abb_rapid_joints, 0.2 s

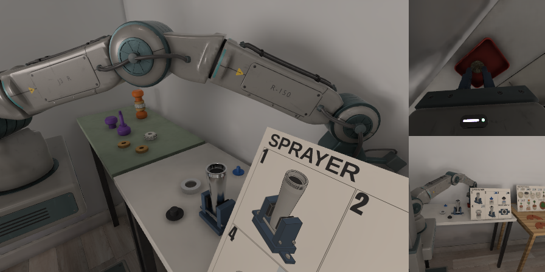R joints 43 69 1 47 0 64 -3, 575 -475 36, 0 1 -100, -64 -76 -1, 24. Torso joints 508. Base. Camera 176 -656 411, 49 77 -42, 83 -56 -6
MoveAbsJ [43.2,69.2,0.9,46.6,-0.4,64.3,-2.6], vmax, fine, tool0;
g_MoveTo 23.6;
Set_torso [508.0];
Set_base [0.0,0.0,0.0];

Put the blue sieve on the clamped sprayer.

MoveAbsJ [41.3,63.7,1.3,55.7,-0.9,60.8,-3.2], vmax, fine, tool0;
